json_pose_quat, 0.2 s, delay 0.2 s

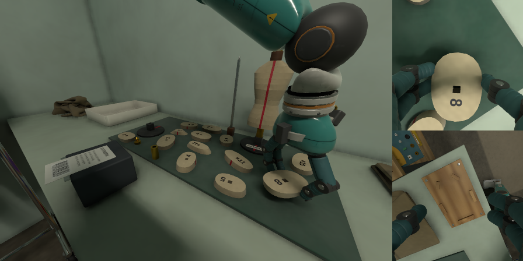R 364 -399 1091, 0 0 -100, -100 8 0, 72, tips 0 -46 146, 12 44 146, -12 44 146. L 441 114 856, 17 -6 -98, -42 -91 -2, 51, tips 0 34 145, 12 -33 146, -12 -35 147. Base. Head 52 24. Camera 165 72 1053, 57 72 -40, 78 -62 0
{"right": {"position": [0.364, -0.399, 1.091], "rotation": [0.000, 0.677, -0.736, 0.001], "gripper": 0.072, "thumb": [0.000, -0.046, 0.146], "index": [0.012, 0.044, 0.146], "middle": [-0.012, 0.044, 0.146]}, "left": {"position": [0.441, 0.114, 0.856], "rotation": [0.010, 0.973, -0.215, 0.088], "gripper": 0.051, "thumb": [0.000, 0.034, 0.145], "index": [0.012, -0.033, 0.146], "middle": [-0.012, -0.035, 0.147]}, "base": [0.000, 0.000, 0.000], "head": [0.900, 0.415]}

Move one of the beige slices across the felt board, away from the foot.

{"right": {"position": [0.363, -0.399, 1.091], "gripper": 0.073}, "left": {"position": [0.442, 0.113, 0.830], "rotation": [-0.004, 0.973, -0.219, 0.077], "gripper": 0.036, "thumb": [0.000, 0.019, 0.141], "index": [0.012, -0.022, 0.145], "middle": [-0.012, -0.021, 0.144]}}
